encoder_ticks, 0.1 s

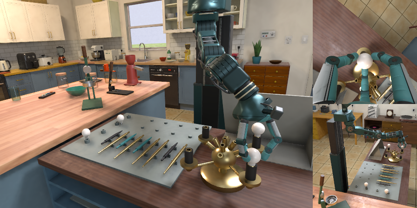R joints -22 66 31 40 -74 96, 674 312 169, 24 10 -97, 14 -99 -7, 37, tips 0 -27 152, 23 13 152, -22 13 152. Torso joints 743. Base. Camera 1201 335 481, -82 -48 -31, -49 87 -6
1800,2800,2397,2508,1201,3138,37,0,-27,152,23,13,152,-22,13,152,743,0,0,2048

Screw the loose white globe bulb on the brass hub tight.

1782,2747,2516,2440,1232,3292,22,0,-20,150,13,8,149,-13,7,149,743,0,0,2048
